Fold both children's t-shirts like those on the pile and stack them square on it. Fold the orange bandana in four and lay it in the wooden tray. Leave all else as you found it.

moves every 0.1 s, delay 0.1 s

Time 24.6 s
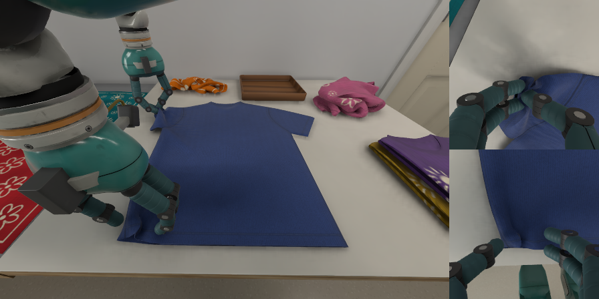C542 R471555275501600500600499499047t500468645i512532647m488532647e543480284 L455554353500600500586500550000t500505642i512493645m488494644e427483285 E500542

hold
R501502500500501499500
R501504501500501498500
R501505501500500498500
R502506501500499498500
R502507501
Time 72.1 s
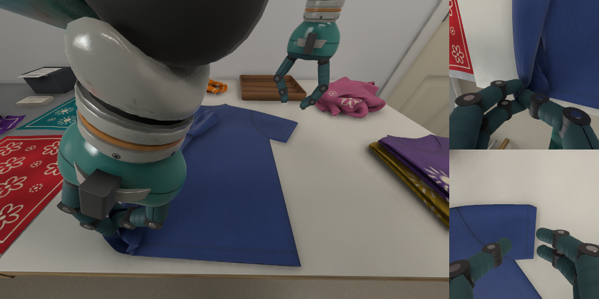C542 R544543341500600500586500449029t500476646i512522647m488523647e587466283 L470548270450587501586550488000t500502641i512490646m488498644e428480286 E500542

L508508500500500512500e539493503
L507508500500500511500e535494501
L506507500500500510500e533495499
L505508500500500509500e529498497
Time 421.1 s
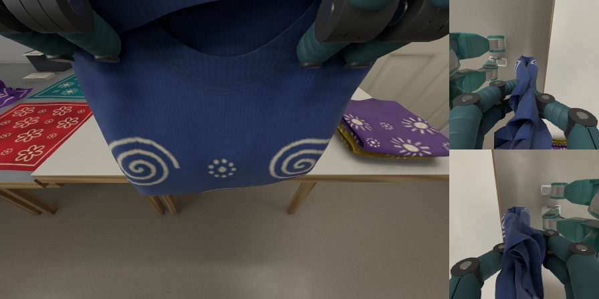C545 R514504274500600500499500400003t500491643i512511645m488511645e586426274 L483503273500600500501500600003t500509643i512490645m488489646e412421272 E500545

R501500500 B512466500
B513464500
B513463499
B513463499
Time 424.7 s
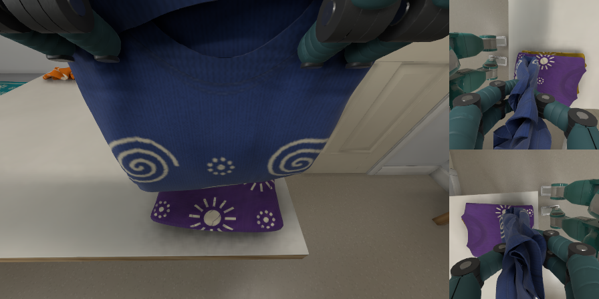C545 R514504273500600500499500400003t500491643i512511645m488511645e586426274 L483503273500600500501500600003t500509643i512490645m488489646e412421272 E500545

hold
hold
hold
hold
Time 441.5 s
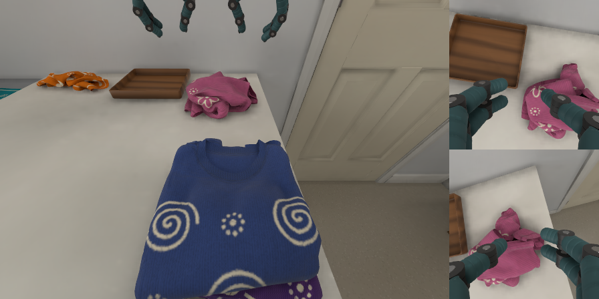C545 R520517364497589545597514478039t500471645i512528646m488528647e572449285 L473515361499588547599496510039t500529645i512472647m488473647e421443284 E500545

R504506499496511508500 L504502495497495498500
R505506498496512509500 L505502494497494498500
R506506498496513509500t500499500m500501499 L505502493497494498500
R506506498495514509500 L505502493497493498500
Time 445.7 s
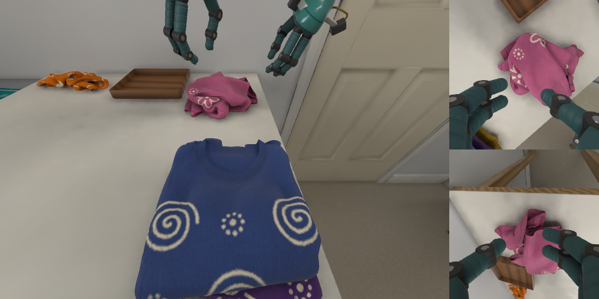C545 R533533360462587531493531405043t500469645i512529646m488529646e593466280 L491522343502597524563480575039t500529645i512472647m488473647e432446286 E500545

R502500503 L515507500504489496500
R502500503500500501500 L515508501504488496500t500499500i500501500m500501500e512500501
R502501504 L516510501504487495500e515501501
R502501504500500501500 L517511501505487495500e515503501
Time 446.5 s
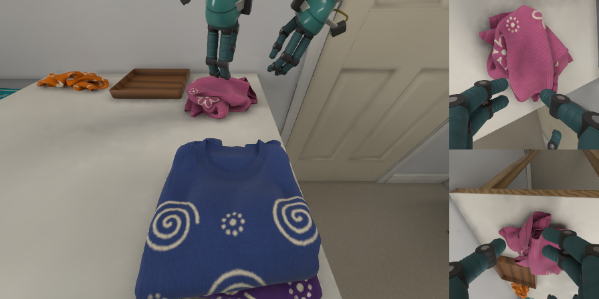C545 R535533363460586531492530405043t500469645i512529646m488529646e592468280 L505531344502593537526463589037t500528645i512473647m488474647e445449287 E500545

R502501503 L515516502504488496500
R502501503500500501500 L514517503505489496500
R502500503 L515519506505492496500
R502501503500500501500 L513524509504494497500
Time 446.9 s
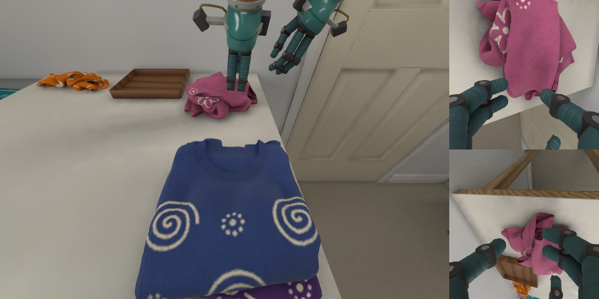C545 R536533364459586531492530405043t500469645i512529646m488529646e592469280 L512539345500590543508457590038t500528645i512473647m488473647e453456287 E500545

R501500502 L509526508503496498500
R501500502 L504524506502497499500
R501499503 L501522504502499499500
R501500502500499501500 L500521502
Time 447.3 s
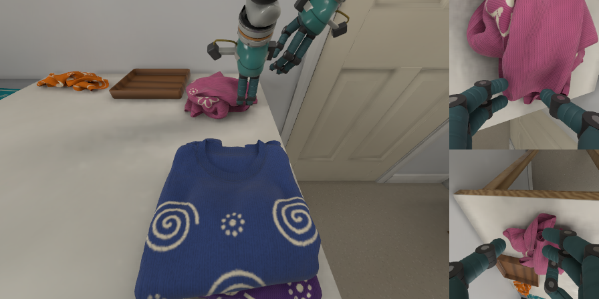C545 R537534365458585531492530405043t500469645i512529646m488529646e591470281 L515550348500589547501453588038t500528645i512473647m488473647e458465286 E500545

L500513500
R501501500500500500500 L500504500
hold
R500500500
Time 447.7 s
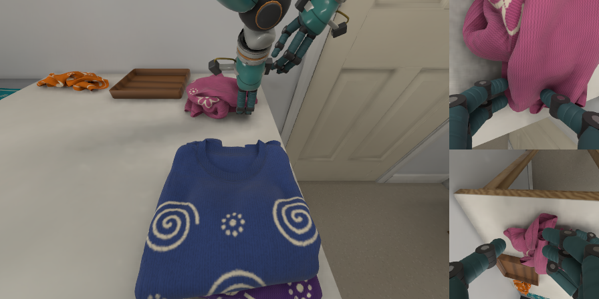C545 R537534366457585530492530405043t500469645i512529646m488529646e591470281 L516554348501588547501453588038t500528645i512473647m488473647e459467286 E500545

hold
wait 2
L500500499
hold
hold
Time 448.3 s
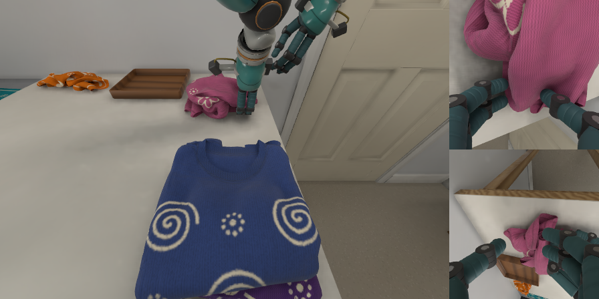C545 R537534366457585530492530405043t500469645i512529646m488529646e591470281 L516554348501588547501453588038t500528645i512473647m488473647e459467286 E500545

hold
L500501501t500497499i500503499m500503499
L501502501t500491497i500507498m500508498
L501503501t500485496i500512497m500512497
L501502501t500485496i500512497m500512497
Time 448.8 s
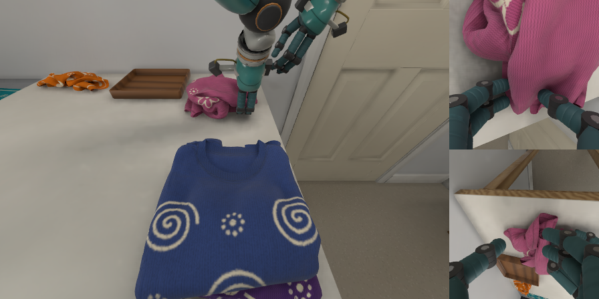C545 R537534366457585530492530405043t500469645i512529646m488529646e591470281 L516555348501588547501453588028t500523644i512477645m488477646e459468286 E500545

L501502501t500489497i500510498m500510498
L500502501t500492498i500508499m500508499
L500502501t500494499i500506499m500507499
L500501501t500494499i500506499m500506499
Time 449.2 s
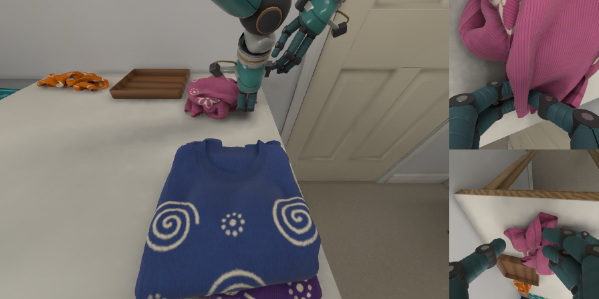C545 R537534366457585530492530405043t500469645i512529646m488529646e591470281 L516556349501588547501453588004t500510641i512489643m488489644e460469286 E500545

L500501501t500493499i500506499m500506499
Lt500493498i500506499m500506499
Lt500492497i500507498m500507498
L501500501t500491497i500508498m500508498
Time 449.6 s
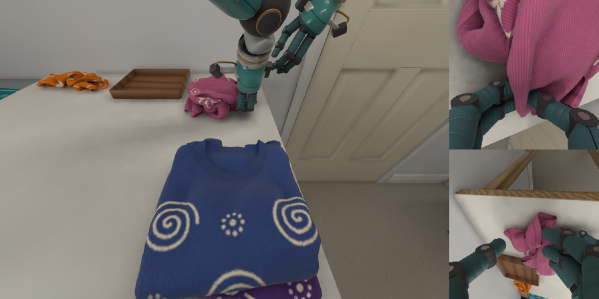C545 R537534366457585530492530405043t500469645i512529646m488529646e591470281 L516556349501588547501453588003t500509642i512490644m488489645e460469286 E500545

Lm500508497
L500500501t500491496i500508497
Lt500490496i500509497m500509497
hold
hold
Lt500489495i500510496m500510496
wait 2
L499493500498500500500
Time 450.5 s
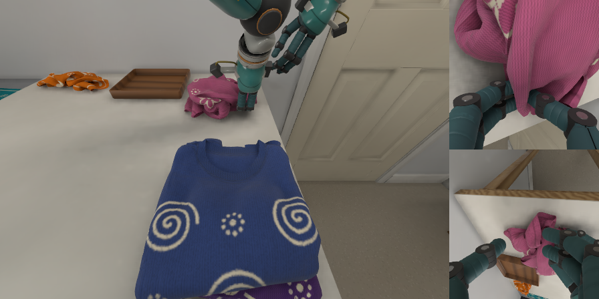C545 R537534366457585530492530405043t500469645i512529646m488529646e591470281 L516556350501588547501453588002t500509643i512490645m488490645e460470286 E500545

L499486499497500500500
L498481498496500500500
L498480496495500500500
L496478495494500499500
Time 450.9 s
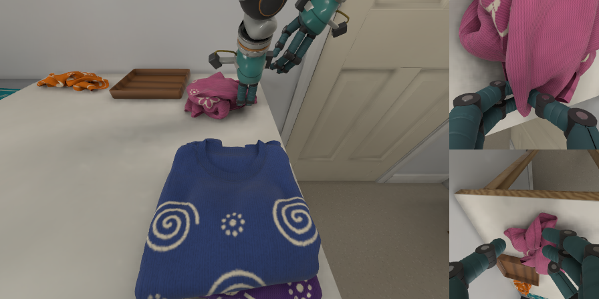C545 R537534366457585530492530405043t500469645i512529646m488529646e591470281 L515550349501590543501457590002t500509643i512490645m488490645e458465287 E500545

L495476493494500498500
L492475492493500497500
L490475490493500497500
L488477488493500497500
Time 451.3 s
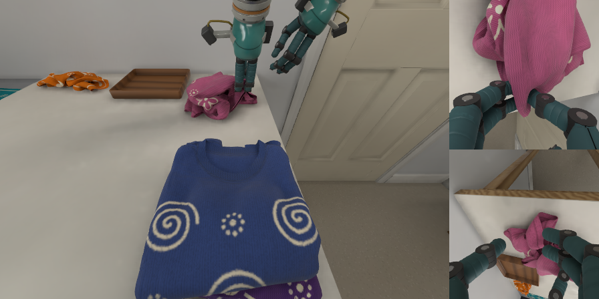C545 R537534366457585530492530405043t500469645i512529646m488529646e591470281 L513540346503594535500465594002t500509643i512490645m488490645e452459288 E500545

L488478487493501498500
L488481487494501498500
L489484487495500498500
L490487488495500498500
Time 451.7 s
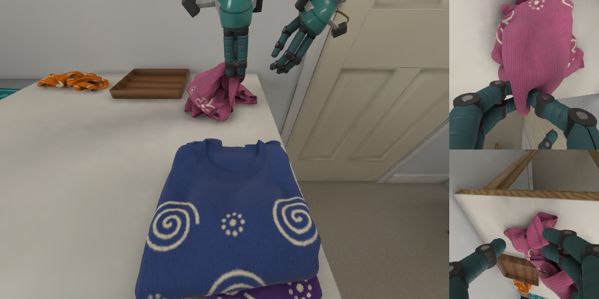C545 R537534366457585530492530405043t500469645i512529646m488529646e591470281 L507530340507596525500475597002t500509643i512490645m488490645e440451288 E500545

L491490490496500499500
L494494495
L498498498499500500500
L500500500
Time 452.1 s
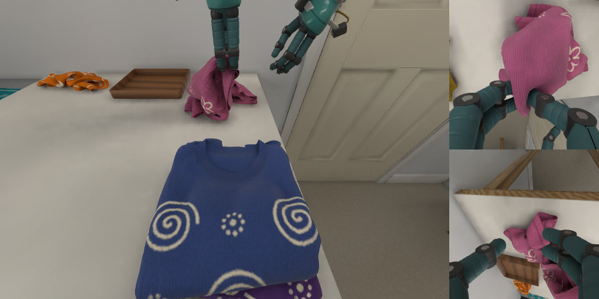C545 R537534366457585530492530405043t500469645i512529646m488529646e591470281 L504526336509597521500479598002t500509643i512490645m488490645e437449287 E500545

hold
hold
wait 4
R500500499t500499500i500501500m500502500
R500499493498499503500t500497500i500503500m500503500
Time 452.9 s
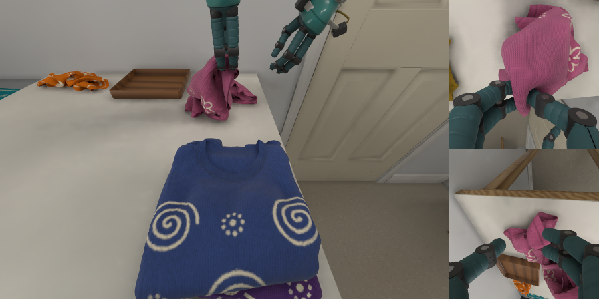C545 R537534366457585530492530405043t500469645i512529646m488529646e591470281 L504526336509597521500479598002t500509643i512490645m488490645e437449287 E500545

R500499487496498506500t500495500i500505500m500505500
R500499482495498509500t500495500i500506500m500505500
R500498478494497511500t500496500
R500497475494496512500t500494500i500506500m500507500
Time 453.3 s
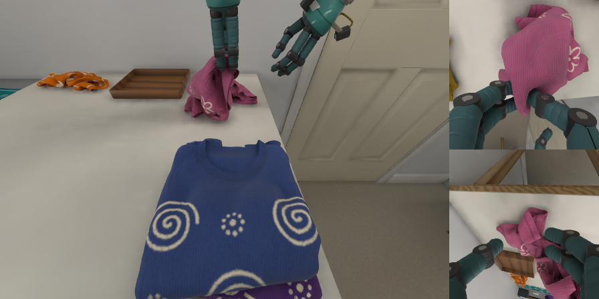C545 R537533359448582524492523403052t500465645i512534646m488534646e597472277 L504526336509597521500479598002t500509643i512490645m488490645e437449287 E500545

R500497474494496512500t500496500i500504500m500504500
R500498474493497512500t500493500i500507500m500508500
R499498476494497511500t500496500i500504500m500504500
R499498480495497510500t500493500i500507500m500507500
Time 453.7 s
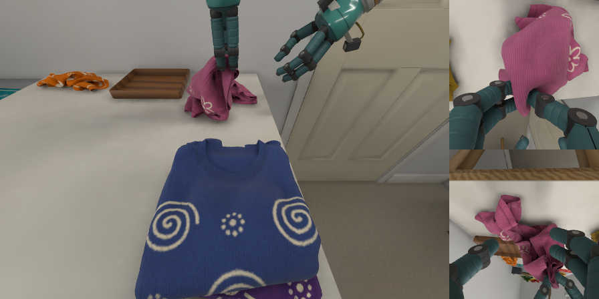C545 R536532349434574515493514401062t500460645i512539646m488539646e604476273 L504526336509597521500479598002t500509643i512490645m488490645e437449287 E500545

R500499485496497508500
R500500492497498504500
hold
hold
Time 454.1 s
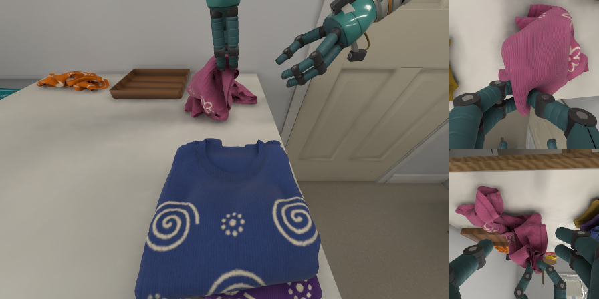C545 R536531342426567508496508400074t500454645i512545647m488545646e607479270 L504526336509597521500479598002t500509643i512490645m488490645e437449287 E500545

hold
hold
B499502500
B499507500
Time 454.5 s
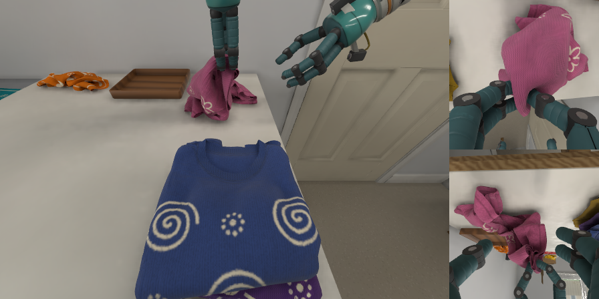C545 R536531342426567508496508400075t500453645i512546646m488546646e607479270 L504526336508597521500479598002t500509643i512490645m488490645e437449287 E500545

B499512500
B498517500
R499500500 B497521500
B497525500
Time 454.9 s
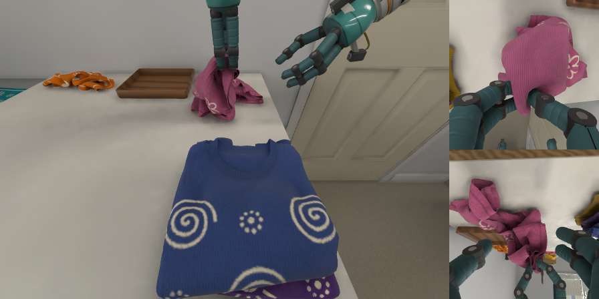C545 R536531342426567508496507400075t500453645i512546646m488546646e607479270 L504526336508597521500479598002t500509643i512490645m488490645e437449287 E500545

B497528500
B497531501
B496533501
B496535500
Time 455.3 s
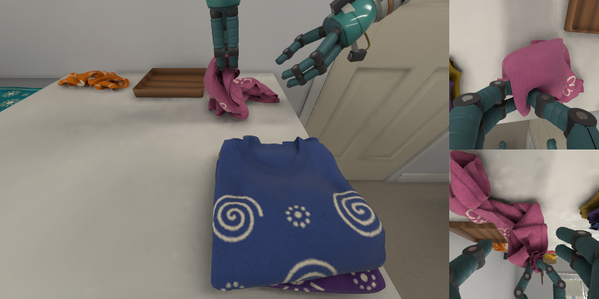C545 R536531342426567508496507400075t500453645i512546646m488546646e609479270 L504526336508597521500479598002t500509643i512490645m488490645e439449287 E500545

B496536500
B496536500
B496536500
B496535500
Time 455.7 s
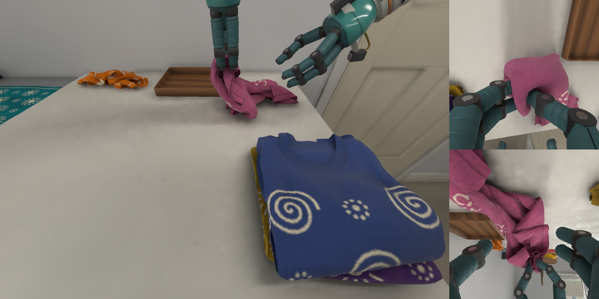C545 R536531342426567508496508400075t500453645i512546646m488546646e607479270 L504526336509597521500479598002t500509643i512490645m488490645e437449287 E500545

B496533501
B496531501
B497528500
B497525500
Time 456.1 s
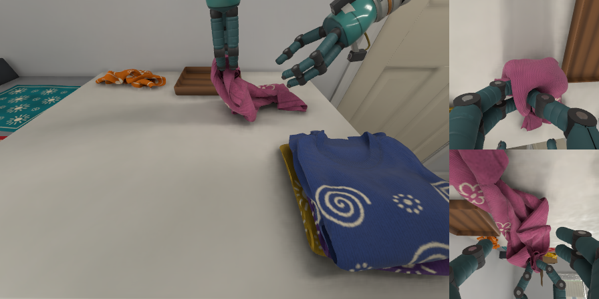C545 R536531342426567508496508400075t500453645i512546646m488546646e609479270 L504526336509597521500479598002t500509643i512490645m488490645e438449287 E500545

B497521500
B498517500
B499512500
B499508500
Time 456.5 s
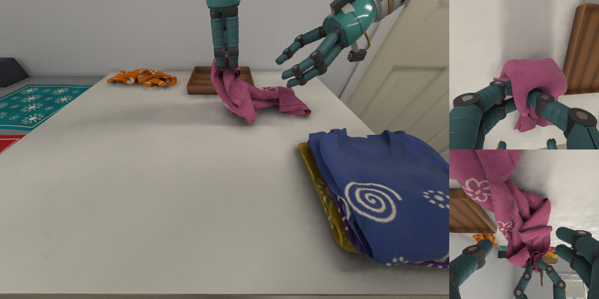C545 R536531342426567508496508400075t500453645i512546646m488546646e608479270 L504526336509597521500479598002t500509643i512490645m488490645e438449287 E500545

hold
hold
hold
hold
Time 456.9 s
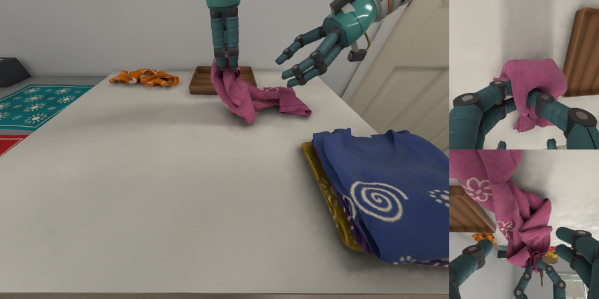C545 R536531342426567508496508400075t500453645i512546646m488546646e607479270 L504526336509597521500479598002t500509643i512490645m488490645e437449287 E500545

hold
hold
L493497494
L486497488
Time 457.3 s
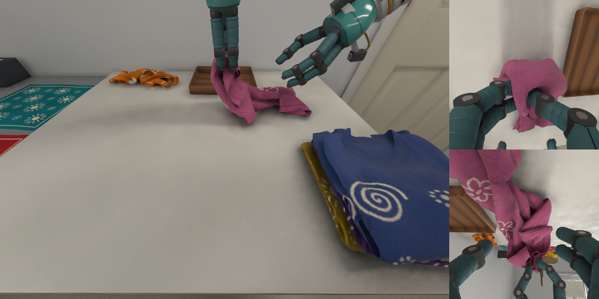C545 R536531342426567508496508400075t500453645i512546646m488546646e607479270 L504526336509597521500479598002t500509643i512490645m488490645e437449287 E500545

L482501485499500500500
L481505484497500500500
L479507485497500500500
L477509485497501500500
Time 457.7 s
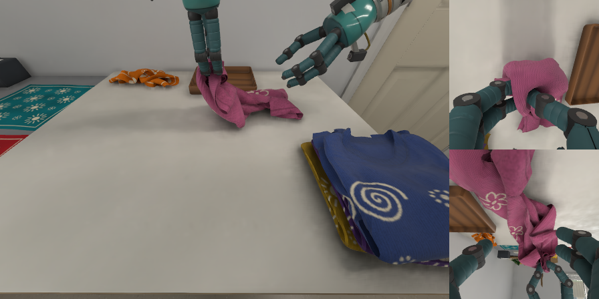C545 R536531342426567508496508400075t500453645i512546646m488546646e607479270 L496527329509598519500481598002t500509643i512490645m488490645e428447286 E500545

L474512486497501500500
L472514488497500500500
L472516491496500500500
L472519494496500500500
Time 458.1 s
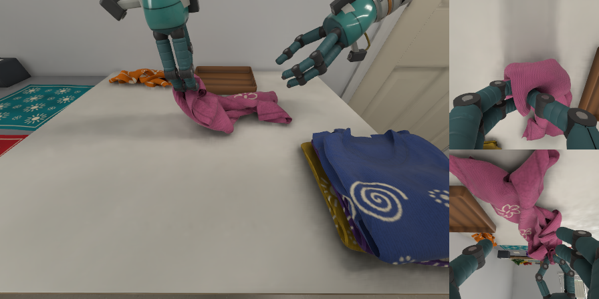C545 R536531342426567508496508400075t500453645i512546646m488546646e607479270 L484532324509599515501485599002t500509643i512490645m488490645e417448284 E500545

L473523497496500500500
L474524498496500500500
L475523500496500500500
L478520503496500500500
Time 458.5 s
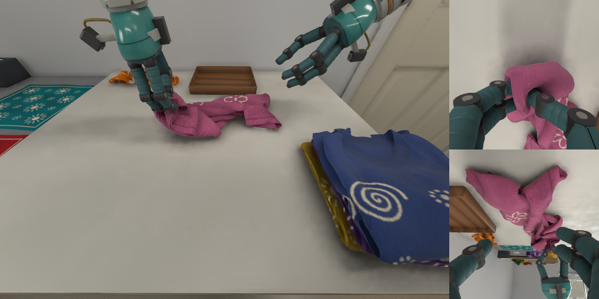C545 R536531342426567508496508400075t500453645i512546646m488546646e607479270 L471543323509599508501492600002t500509643i512490645m488490645e408455281 E500545

L481517507496500501500
L484514510496501501500
L486513511497501500500
L488511511498500500500
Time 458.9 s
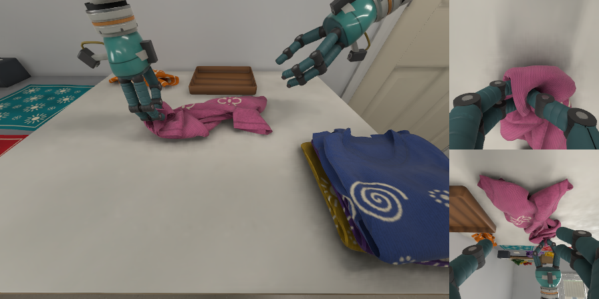C545 R536531342426567508496508400075t500453645i512546646m488546646e607479270 L464549326509600503502497600002t500509643i512490645m488490645e407459281 E500545

L493506506
L498502502499500500500
hold
hold
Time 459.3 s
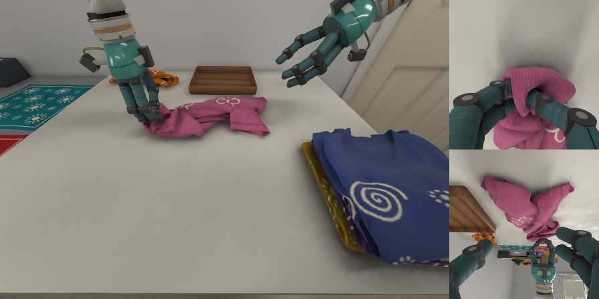C545 R536531342426567508496508400075t500453645i512546646m488546646e607479270 L462552328509600500502500600002t500509643i512490645m488490645e407462281 E500545

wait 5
Lt500490496i500509497m500509497
Lt500493497i500507497m500507497
L500499500t500494498i500507498m500506498
L500498500t500497499i500504499m500503499
L500497500t500503501i500498500m500498500
L500497500t500510502i500492501m500492501
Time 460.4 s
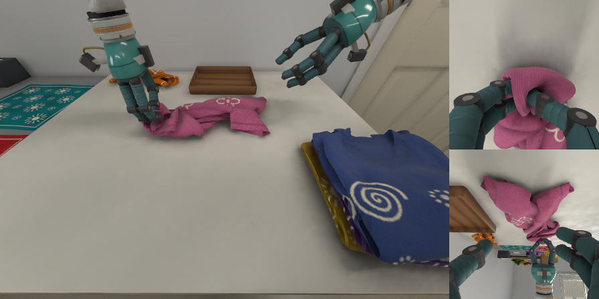C545 R536531342426567508496508400075t500453645i512546646m488546646e607479270 L462551328509600501502499600002t500509644i512490646m488490646e407462281 E500545

L499496500t500508502i500494501m500494501
L499495500t500512501i500490501m500489501
L500494500t500504500i500496500m500496500
L500493500t500507500i500492500m500492500
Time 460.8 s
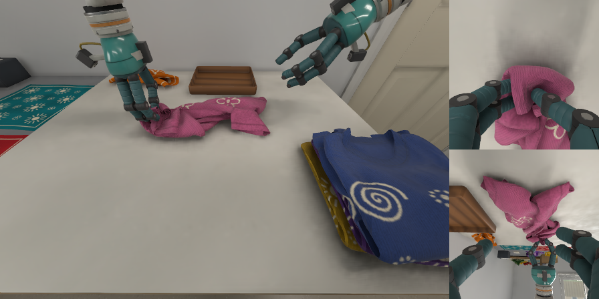C545 R536531342426567508496508400075t500453645i512546646m488546646e607479270 L462549328509600500502499600018t500518646i512483647m488483647e407461281 E500545

L498492500t500502500i500497500m500497500
L497490499t500507500i500493500m500493500
L497487499t500503500i500497500m500497500e497489498
L498485499t500506500i500495500m500495500
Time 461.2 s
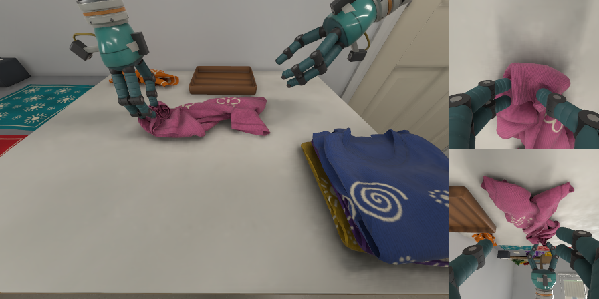C545 R536531342426567508496508400075t500453645i512546646m488546646e607479270 L461546328509600501502499600031t500524646i512477647m488477647e405458280 E500545

L499484499500500501500
L499482498500499502500
L500480496500500503500
L501477495500500503500
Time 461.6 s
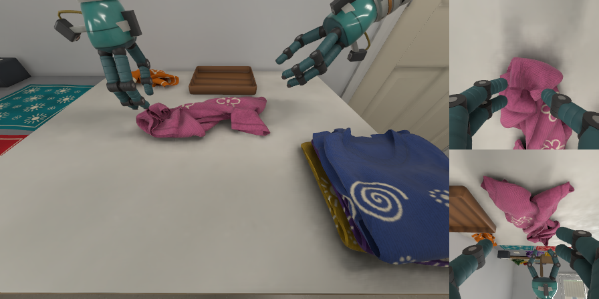C545 R536531342426567508496508400075t500453645i512546646m488546646e607479270 L460538328507600501501499600041t500530646i512472647m488472647e404453279 E500545

L501477495
L500486497500500501500
L500496499
hold
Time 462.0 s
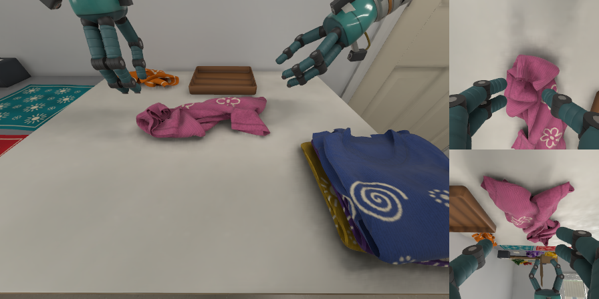C545 R536531342426567508496508400075t500453645i512546646m488546646e607479270 L460530326504600501502499600041t500530646i512472647m488472647e404448278 E500545

hold
hold
hold
L501500501
hold
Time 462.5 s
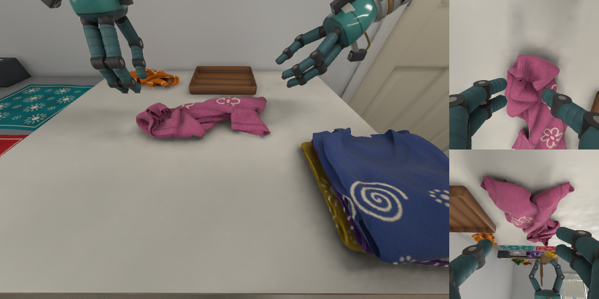C545 R536531342426567508496508400075t500453645i512546646m488546646e607479270 L460530326504600501502499600041t500530646i512472647m488472647e404448278 E500545

hold
hold
L501500500499503502500
L503500499498507504500
L504501499498508504500
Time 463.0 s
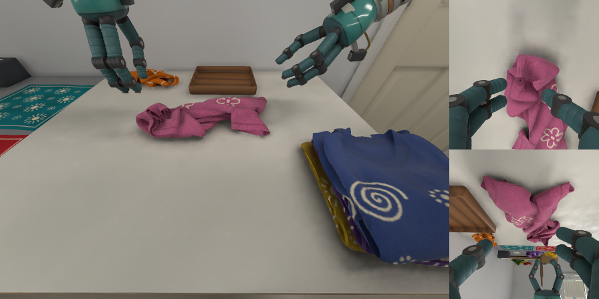C545 R536531342426567508496508400075t500453645i512546646m488546646e607479270 L461530326503600501504499600041t500530646i512472647m488472647e405448279 E500545

L504501499499509504500
L503501499499509505500
L503501499498509505500
L504501498498510505500
